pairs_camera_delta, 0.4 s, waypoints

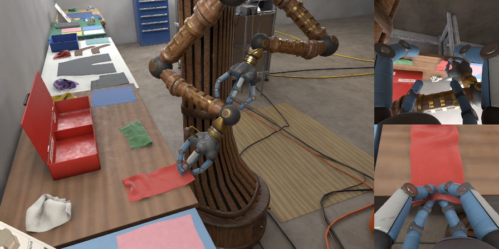R -10 181 1114, -61 77 19, 27 -2 96, 9, tips 0 -14 179, 17 0 179, 0 15 179, -15 0 180. L 194 -110 1257, -45 88 14, 89 45 -3, 100, tips 0 60 179, 60 0 179, 0 -59 179, -60 0 179. Base. Camera 1599, -3 -86 -51

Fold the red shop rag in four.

R: position x=+1 y=+1 z=+1 rotation rx=+0.3 ry=+0.2 rz=-0.4 grip=-9 thumb thumb_x=+0 thumb_y=+7 thumb_z=-1 index index_x=-9 index_y=-1 index_z=+0 middle middle_x=+0 middle_y=-9 middle_z=+0 ring ring_x=+6 ring_y=+0 ring_z=-1 | L: position x=+0 y=+0 z=+0 grip=+1 thumb thumb_x=+0 thumb_y=+0 thumb_z=+0 index index_x=+0 index_y=+0 index_z=+0 middle middle_x=+0 middle_y=+0 middle_z=+0 ring ring_x=+0 ring_y=+0 ring_z=+0 | base forward=+0 left=+0 turn_left=+0.0
